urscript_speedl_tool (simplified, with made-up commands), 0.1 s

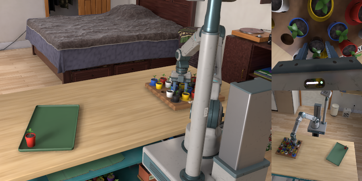R 279 730 1677, 0 100 -1, 99 0 -15, 52. Base. Camera 779, 1 40 92, 100 -3 0

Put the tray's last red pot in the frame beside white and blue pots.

speedl(in_tool([-0.002, 0.000, -0.175, 0.00, 0.00, 0.00]), a=5)
rq_move(135)
set_base([0.000, 0.000, 0.00])
